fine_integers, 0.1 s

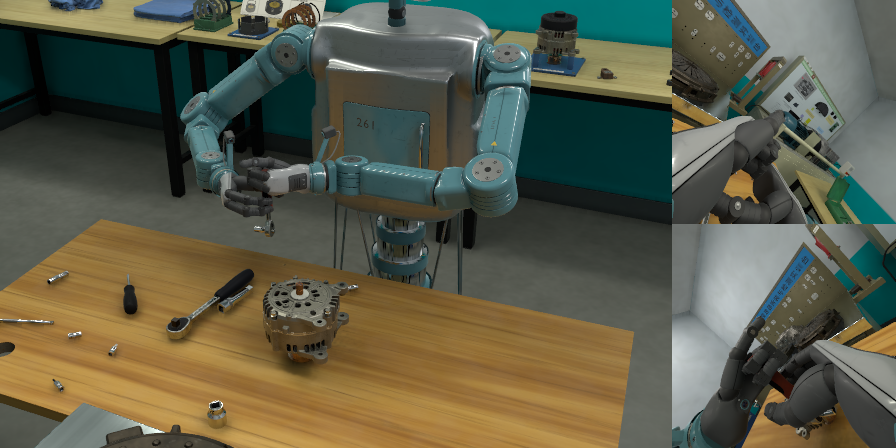R 439 -133 250, 0 100 0, 100 0 0, 30, tips 15 23 125, 21 68 125, 4 68 125. L 432 -201 297, -5 -100 -1, -100 5 -5, 0, tips 55 -100 78, 24 -43 55, 5 -41 54. Base. Camera 1671 512 958, -81 -33 -48, -38 93 -1
43853,-13338,24976,-12087,-12105,-12058,2980,1512,2327,12460,2092,6797,12531,421,6817,12514,43194,-20113,29688,11519,-12726,12077,0,5458,-9955,7793,2353,-4288,5541,466,-4085,5427,0,0,0

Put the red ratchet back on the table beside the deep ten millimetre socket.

43845,-13363,24966,-12088,-12104,-12061,2127,1509,2823,12460,2093,6301,12532,421,6456,12509,43188,-20113,29708,11534,-12752,12069,0,5435,-9959,7797,2345,-4777,5489,465,-4567,5229,-8,-5,-4
